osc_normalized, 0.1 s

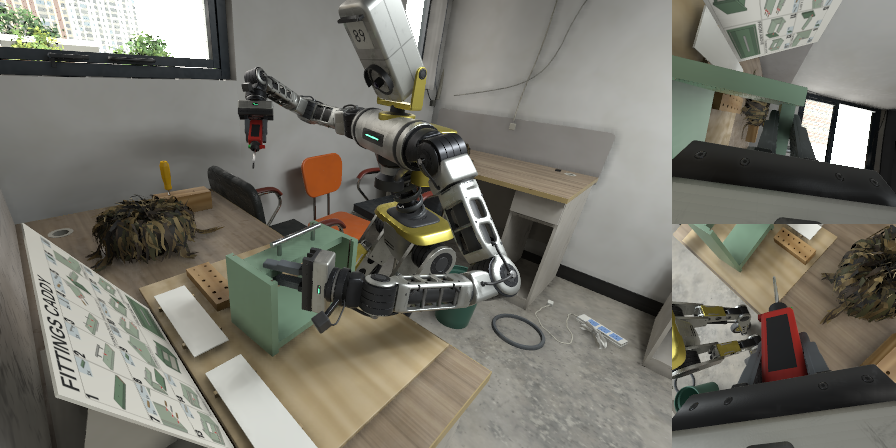R 384 -282 301, 13 53 -84, 96 -27 -2, 42. L 472 295 171, 77 -64 0, 0 0 100, 16. Base. Camera 587 832 533, -38 -82 -43, -92 39 6

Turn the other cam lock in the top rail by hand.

[0.000, 0.000, 0.000, 0.000, 0.000, 0.000, 0.42, -0.001, -0.001, 0.000, -0.003, -0.003, 0.122, 1.00, 0.000, 0.000, 0.000]
